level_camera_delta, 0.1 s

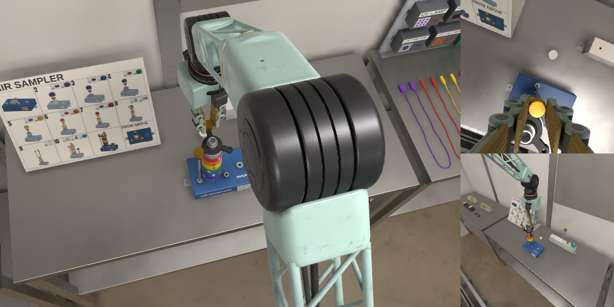R -4 1013 557, 0 100 0, 88 0 48, 26. Base. Camera 2151, 5 91 42, 100 -5 0

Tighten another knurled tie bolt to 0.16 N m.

R500500500500501500515 B500500500
